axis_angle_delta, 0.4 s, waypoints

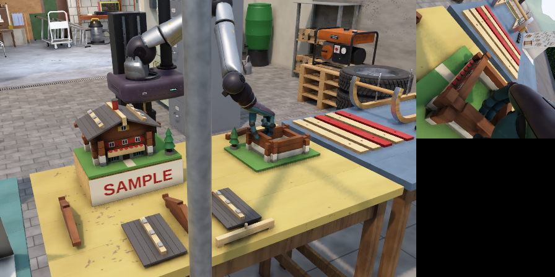R 457 308 89, 21 -1 -98, -2 100 -1, 28, tips 15 25 124, 23 67 125, 6 68 125, -10 40 60, -21 39 55. Base. Camera 1502 -489 616, -81 44 -38, 48 88 0

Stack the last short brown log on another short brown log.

position: -0.2 0.0 2.7; rotation: 0.01 0.03 -1.00 0.5; gripper: 3.7; thumb: 0.0 -0.4 0.0; index: 0.0 0.6 0.0; middle: 0.0 0.5 0.0; ring: 0.0 0.0 0.4; little: 0.0 0.0 0.3
base: 0.0 0.0 0.0
